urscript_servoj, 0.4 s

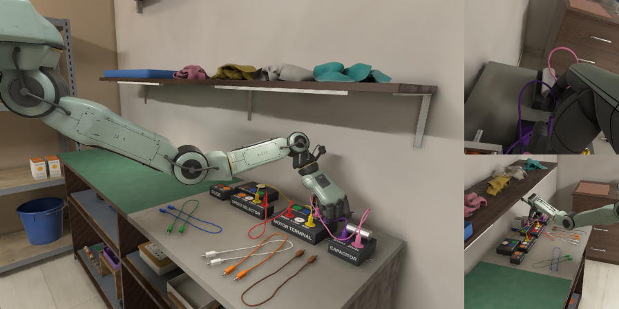R joints 25 55 49 -28 -82 84, 774 -417 63, 33 1 -94, -24 -97 -10, 9, tips 22 36 128, 23 77 131, 8 52 90, -13 48 80. Torso joints 501. Base. Camera -25 -810 468, 65 72 -25, 75 -66 3
servoj([0.4398, 0.9686, 0.8563, -0.4886, -1.4341, 1.4715])
rq_move(235)
set_thumb([0.022, 0.036, 0.128])
set_index([0.023, 0.077, 0.131])
set_middle([0.008, 0.052, 0.090])
set_ring([-0.013, 0.048, 0.080])
set_torso([0.501])
set_base([0.000, 0.000, 0.0000])

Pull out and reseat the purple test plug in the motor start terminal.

servoj([0.4320, 0.9769, 0.8208, -0.5113, -1.4287, 1.5063])
rq_move(234)
set_index([0.023, 0.076, 0.131])
set_ring([-0.013, 0.049, 0.079])
set_base([0.000, 0.000, -0.0001])
